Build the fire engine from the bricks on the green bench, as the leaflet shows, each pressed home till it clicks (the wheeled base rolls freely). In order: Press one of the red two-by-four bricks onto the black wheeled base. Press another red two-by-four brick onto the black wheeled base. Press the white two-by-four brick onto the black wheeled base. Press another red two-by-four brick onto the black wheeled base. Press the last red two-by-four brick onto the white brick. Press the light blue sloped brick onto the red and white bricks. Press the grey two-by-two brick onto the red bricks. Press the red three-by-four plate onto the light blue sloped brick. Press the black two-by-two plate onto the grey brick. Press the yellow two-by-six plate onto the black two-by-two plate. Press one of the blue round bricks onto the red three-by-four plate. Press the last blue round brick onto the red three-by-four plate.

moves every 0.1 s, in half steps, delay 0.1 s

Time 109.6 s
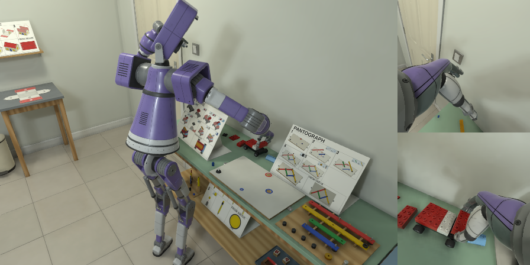C529 R603725627489598517583500556058t515510624i523583625m506583625r490543556e567642542 L484597733576565499504495400096t515512623i521394624m504394625r487393622e403625698

hold
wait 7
R500514500
R498528500502502502500
R498530500
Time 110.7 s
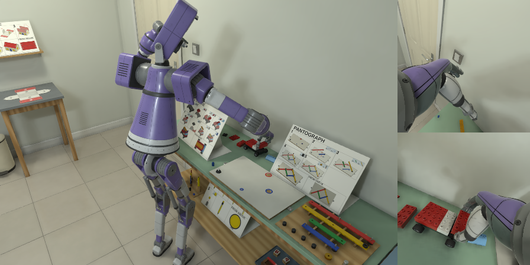C529 R603728627488598518583500556058t515510624i523583625m506583625r490543556e566644543 L484597733576565499504495400096t515512623i521394624m504394625r487393622e403625698

R500526500
R500516502
R498508502
R498506502
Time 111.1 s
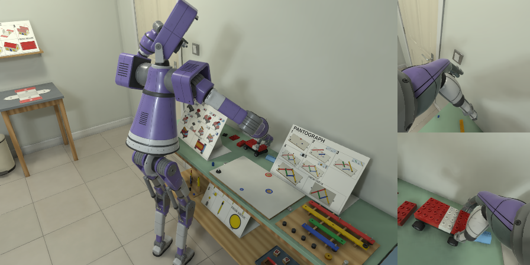C529 R603731627488598518583500556058t515510624i523583625m506583625r490543556e565647544 L484597733576565499504495400096t515512623i521394624m504394625r487393622e403625698

R500506500
R502504500
R504502502500496500500
R500502500
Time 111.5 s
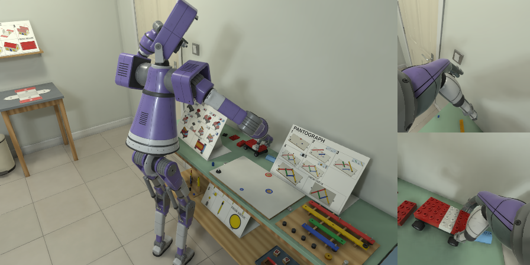C529 R603732627488598518583500556058t515510624i523583625m506583625r490543556e565647545 L484597733576565499504495400096t515512623i521394624m504394625r487393622e403625698

R496502498500500500500
R496502498500506500500
R500502500500508500500
R500504500
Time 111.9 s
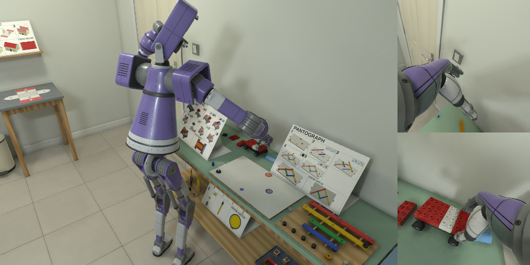C529 R603732627488598518584500554058t514510624i523583626m506583625r490543556e565648544 L484597733576565499504495400096t515512623i521394624m504394625r487393622e403625698

hold
R500504500500498500500
hold
R500504500500498500500
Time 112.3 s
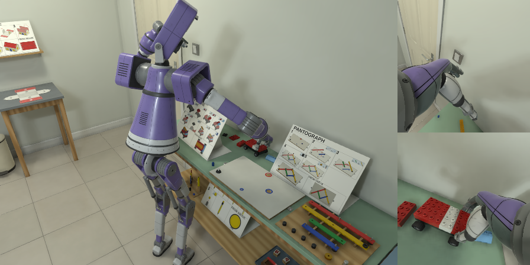C529 R603732627488598518584500555058t514510624i523583626m506583625r490543556e565648544 L484597733576565499504495400096t515512623i521394624m504394625r487393622e403625698

hold
hold
hold
hold
R500510498t503540491i499480497m499481496
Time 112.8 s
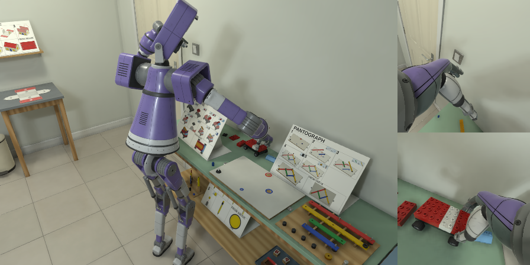C529 R603732627488598519583500555058t514510624i523583626m506583625r490543556e565648544 L484597733576565499504495400096t515512623i521394624m504394625r487393622e403625698

R498516496t504547486i499476495m499477494
R498520496498500500500
R496526496i498476496
R496530494t504547485
